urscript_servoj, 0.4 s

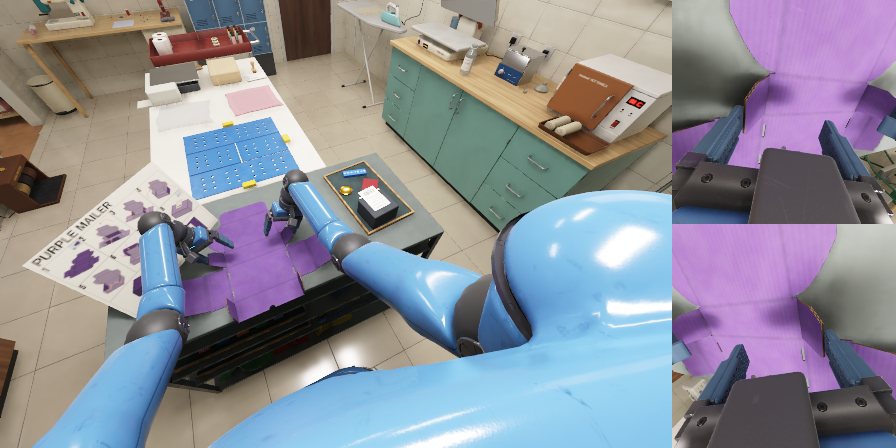R joints -6 41 50 23 -88 6, 661 -67 75, 0 39 -92, 0 -92 -39, 94. L joints 3 40 52 23 -92 -2, 661 154 75, 0 -39 -92, 0 -92 39, 94. Torso joints 760. Base. Camera 98 -31 817, 54 -25 -80, -42 -91 0
servoj([-0.1055, 0.7163, 0.8670, 0.3983, -1.5414, 0.1056]) # right
rq_move(1) # right
servoj([0.0447, 0.6988, 0.8990, 0.4020, -1.6094, -0.0291]) # left
rq_move(1) # left
set_torso([0.760])
set_base([0.000, 0.000, 0.0000])

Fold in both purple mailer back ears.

servoj([-0.0238, 0.7088, 0.8560, 0.4374, -1.5582, 0.0241]) # right
servoj([0.1262, 0.7231, 0.8315, 0.4348, -1.6065, -0.1198]) # left
set_base([0.000, 0.000, -0.0002])
